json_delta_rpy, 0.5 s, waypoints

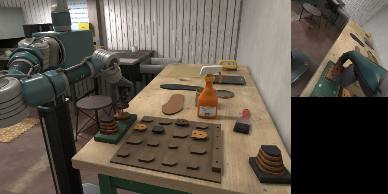R 319 -21 983, 1 0 -100, -13 99 0, 46, tips 15 15 124, 23 77 125, 7 77 125, -10 43 56, -22 41 51. Camera 781 -703 1314, -42 84 -35, 90 44 -3

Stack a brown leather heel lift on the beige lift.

{"arm": {"position": {"x": -0.5, "y": -1.6, "z": -10.4}, "rotation": {"roll": 0.1, "pitch": 0.1, "yaw": 1.0}, "grip": 0.33, "thumb": {"thumb_x": 0.9, "thumb_y": 12.3, "thumb_z": -0.9}, "index": {"index_x": -0.6, "index_y": -6.2, "index_z": -0.7}, "middle": {"middle_x": -0.2, "middle_y": -6.2, "middle_z": -1.2}, "ring": {"ring_x": -0.1, "ring_y": 0.3, "ring_z": -0.3}, "little": {"little_x": 0.6, "little_y": -0.8, "little_z": 0.8}}}
